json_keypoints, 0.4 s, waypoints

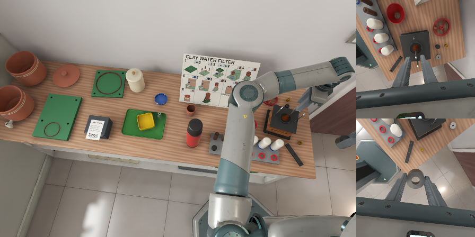R 403 -295 978, 0 0 -100, 57 -82 0, 49. L 587 -175 942, 0 0 -100, 94 -33 0, 27. Base. Camera 140 375 1827, 40 0 -92, -1 -100 0
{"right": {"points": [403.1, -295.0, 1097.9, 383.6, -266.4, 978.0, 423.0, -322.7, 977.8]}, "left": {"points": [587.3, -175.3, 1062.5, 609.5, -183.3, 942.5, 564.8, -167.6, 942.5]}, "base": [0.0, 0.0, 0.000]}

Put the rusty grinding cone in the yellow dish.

{"right": {"points": [402.0, -294.4, 1098.6, 385.4, -269.9, 978.7, 419.1, -318.0, 978.5]}, "left": {"points": [586.8, -176.2, 944.6, 609.0, -184.2, 824.6, 564.3, -168.5, 824.6]}, "base": [0.0, 0.1, 0.000]}
